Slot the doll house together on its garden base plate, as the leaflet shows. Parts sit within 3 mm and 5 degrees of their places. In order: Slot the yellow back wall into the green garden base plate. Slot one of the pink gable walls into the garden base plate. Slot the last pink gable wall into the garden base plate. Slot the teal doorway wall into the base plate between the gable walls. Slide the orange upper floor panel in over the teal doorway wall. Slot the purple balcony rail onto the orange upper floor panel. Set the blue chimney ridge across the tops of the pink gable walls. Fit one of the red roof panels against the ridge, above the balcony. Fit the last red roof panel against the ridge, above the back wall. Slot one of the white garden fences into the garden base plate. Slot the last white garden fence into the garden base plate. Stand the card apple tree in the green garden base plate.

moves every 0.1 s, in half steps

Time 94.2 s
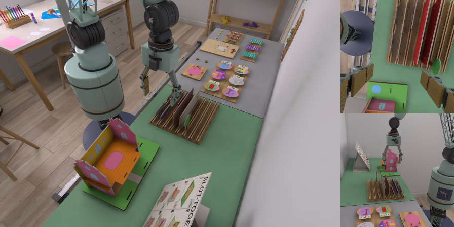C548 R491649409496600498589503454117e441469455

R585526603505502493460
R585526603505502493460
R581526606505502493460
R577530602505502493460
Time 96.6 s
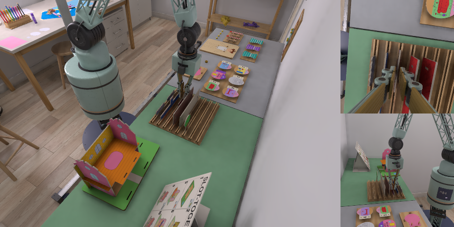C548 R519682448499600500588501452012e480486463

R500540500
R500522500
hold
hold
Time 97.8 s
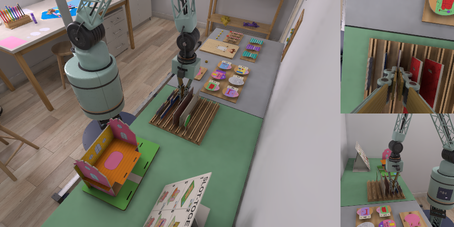C548 R519686448500600500588500452003e484489461

hold
R500480500
R500458500
R498436498
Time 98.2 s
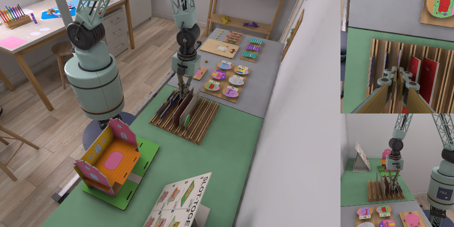C548 R519680448500600500588500452003e481487462

R497430494500504500500
R484424480500516500500
R471422462500528500500
R461432442500544500500
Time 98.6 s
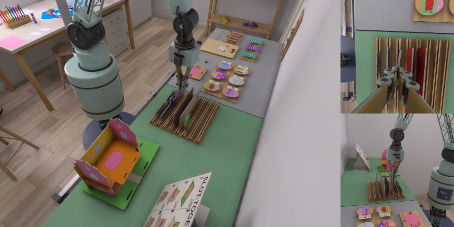C548 R515664443501600500581499441003e466477465

R457444428500556500500
R457456418500566500500
R456458412500570500500
R457464406500570500500
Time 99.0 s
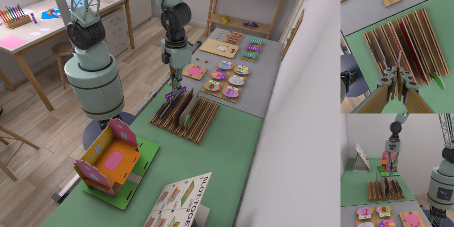C548 R507655426504600501545500411003e451471460

R460466401500570502500
R462470397498570502500
R465472394498570500500
R465474392498570500500
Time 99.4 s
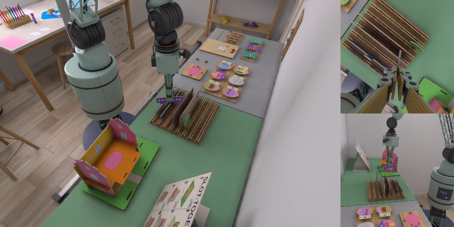C548 R499648405505600502497502400003e442470453

R467476392498568500500
R467480392500568500500
R467484392500570500500
R465486390500570500500
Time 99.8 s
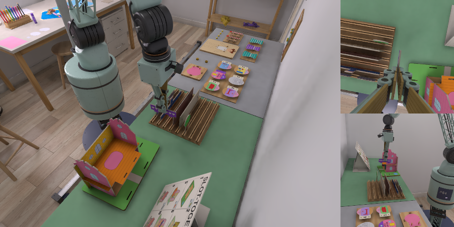C548 R492644383507600501450505413003e437471444

R465490392500570500500
R461494395498572498500
R460500399500572498500
R457506404500574498500
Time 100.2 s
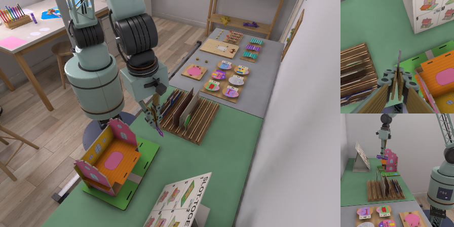C548 R484642362509600500415508448003e433474434

R453510407501574496500
R450516413501574496500
R447522420501574496500
R447528430502570498500
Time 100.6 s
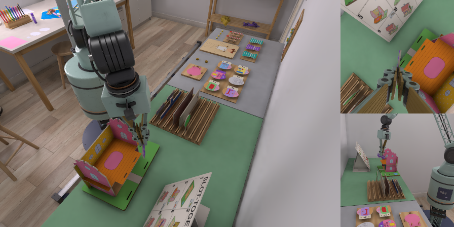C548 R474646345512599498401512499003e428478423

R447532440500564498500
R446540448500556498500
R448546458500546498500
R463548472500530498500
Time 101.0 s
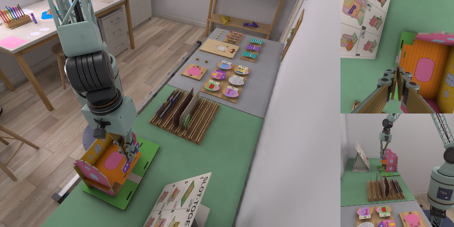C548 R464654335513599496407514535003e424482414

R481540487500514500500
R493526495498506502500
R497516496
R498506500
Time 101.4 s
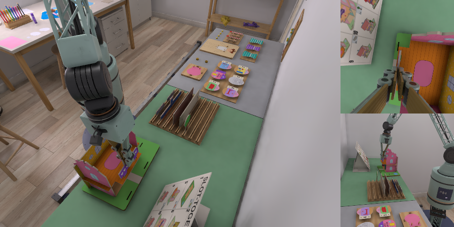C548 R462659334513599495409514539003e425485410

hold
R500502500
hold
hold
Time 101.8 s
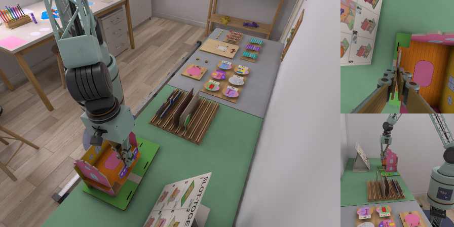C548 R462659334512599495409514538003e425485409

hold
R500506502
R498514502
R498516502
R498514502
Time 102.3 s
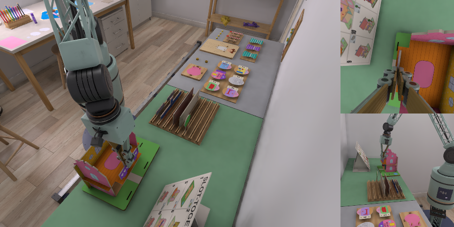C548 R462661334513599494409514538003e425486408

R500510502
R500508500
R498504500
hold
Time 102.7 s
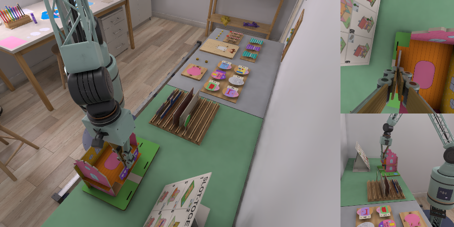C548 R462663335513599494409514538003e425486407

R496502501
hold
R500500502503500506500
R502500502506500511500
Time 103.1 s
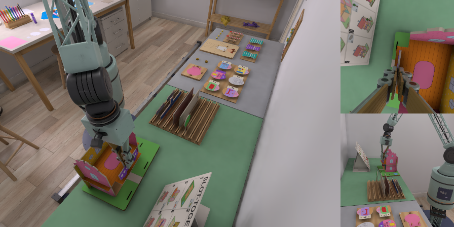C548 R462663335512599495409513539003e425486407

R506504499507500515500
R505504495505500515500
hold
hold
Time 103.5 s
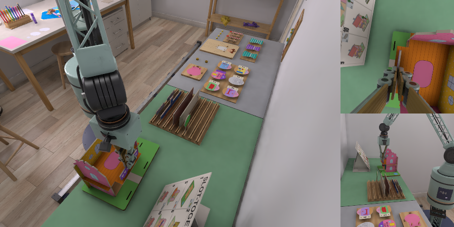C548 R463663334502600499408502539003e431489406

hold
R502504500500500502500
R502506500503500508500
R504508499
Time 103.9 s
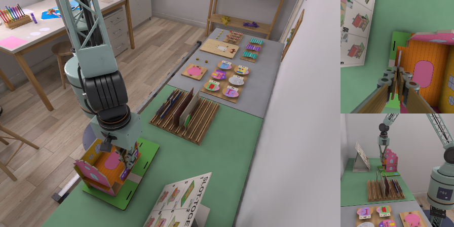C548 R463664334501600500408501539003e431489405

R502508500
hold
hold
hold
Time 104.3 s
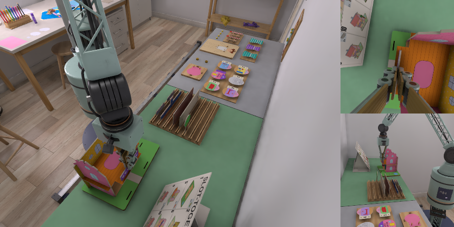C548 R463665334500600500408500539003e432490404

hold
R500500500500500500510
R500500500500500500506
hold
hold
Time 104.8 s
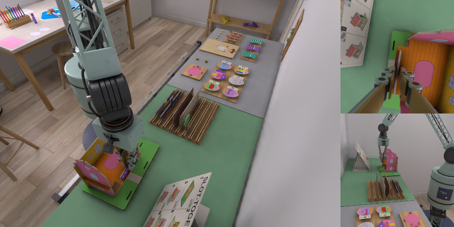C548 R463665334500600500408500539012e432490404

R500490500
R500470500
R510454508
R525448526
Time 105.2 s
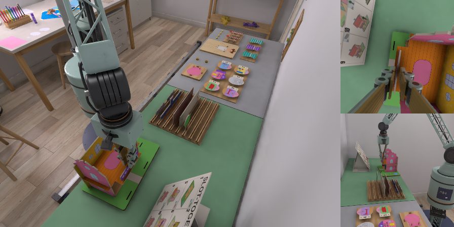C548 R463659335500600500408500539012e431488408

R545456551
R560462577
R568476596500500500503
R564486611
